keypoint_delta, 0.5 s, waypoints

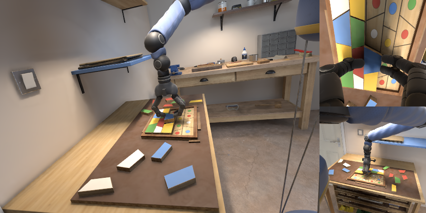R -1 328 783, 0 100 0, 98 0 -19, 39, tips 0 -32 159, 15 30 160, -15 30 160. Base. Camera 388, -5 32 94, 99 16 0

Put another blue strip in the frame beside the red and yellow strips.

R497514497515500497486500503t500507497i500495498m500494498
